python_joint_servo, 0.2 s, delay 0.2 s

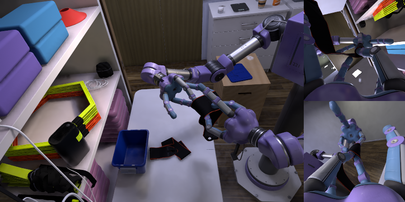R joints 59 13 58 150 -133 156, 700 -134 551, -12 99 -8, 19 -5 -98, 0, tips 0 -11 182, 115 0 177, 3 6 182, -115 0 177. L joints 52 -7 78 114 -119 -82, 679 -58 551, 0 -98 -21, 95 7 -30, 23, tips 0 22 179, 146 0 158, 0 -21 179, -145 0 158. Camera 1078 303 1140, -30 -66 -69, -83 54 -15
right.servo_j([1.029, 0.230, 1.009, 2.614, -2.326, 2.714])
right.gripper.move(0.000)
right.move_thumb(0.000, -0.011, 0.182)
right.move_index(0.115, 0.000, 0.177)
right.move_middle(0.003, 0.006, 0.182)
right.move_ring(-0.115, 0.000, 0.177)
left.servo_j([0.910, -0.114, 1.361, 1.997, -2.071, -1.434])
left.gripper.move(0.023)
left.move_thumb(0.000, 0.022, 0.179)
left.move_index(0.146, 0.000, 0.158)
left.move_middle(0.000, -0.021, 0.179)
left.move_ring(-0.145, 0.000, 0.158)

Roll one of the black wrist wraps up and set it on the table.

right.servo_j([0.924, 0.263, 1.213, 2.465, -2.120, 2.268])
right.move_thumb(0.000, 0.003, 0.175)
right.move_index(0.116, 0.000, 0.177)
right.move_middle(0.000, -0.010, 0.174)
right.move_ring(-0.116, 0.000, 0.177)
left.gripper.move(0.024)
left.move_index(0.146, 0.000, 0.157)
left.move_middle(0.000, -0.022, 0.179)
left.move_ring(-0.146, 0.000, 0.158)
